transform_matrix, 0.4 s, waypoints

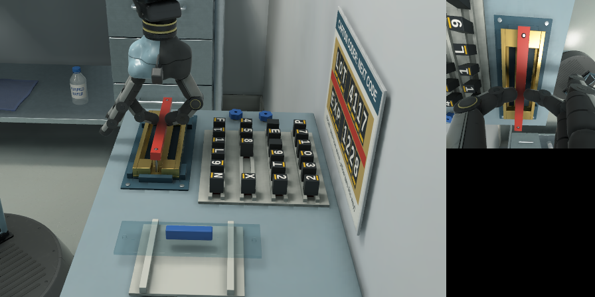R 616 207 61, -2 -1 -100, -78 -63 2, 10, tips 0 -18 158, 30 102 174, 0 15 160, -30 102 174. Base. Camera 1296 -446 572, -54 66 -52, 77 64 2
matrix: 0.628 -0.778 -0.016 0.616 -0.779 -0.628 -0.008 0.207 -0.004 0.018 -1.000 0.061; gripper: 0.010; thumb: 0.000 -0.018 0.158; index: 0.030 0.102 0.174; middle: 0.000 0.015 0.160; ring: -0.030 0.102 0.174
base: 0.000 0.000 0.000

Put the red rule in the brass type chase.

matrix: 0.628 -0.778 -0.016 0.615 -0.778 -0.628 -0.008 0.207 -0.004 0.017 -1.000 0.037; gripper: 0.000; thumb: 0.000 -0.012 0.155; index: 0.030 0.109 0.169; middle: 0.000 0.006 0.155; ring: -0.030 0.109 0.169
